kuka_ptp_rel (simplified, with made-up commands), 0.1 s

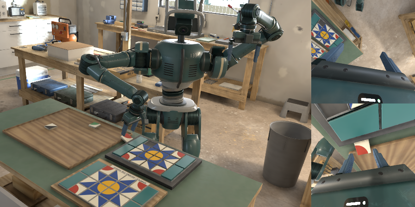R joints 93 52 -116 118 -92 87 17, 330 -260 58, -24 -24 -94, 75 -66 -2, 57. L joints 157 47 -118 100 -45 106 -132, 349 242 458, 1 0 -100, 0 100 0, 110. Torso joints 427. Base. Camera 1681 -238 750, -93 7 -37, 5 100 7

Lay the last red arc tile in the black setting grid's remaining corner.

R: PTP_REL {A1 -0.19, A2 -0.51, A3 -0.21, A4 -0.22, A5 -0.23, A6 0.20, A7 0.37}
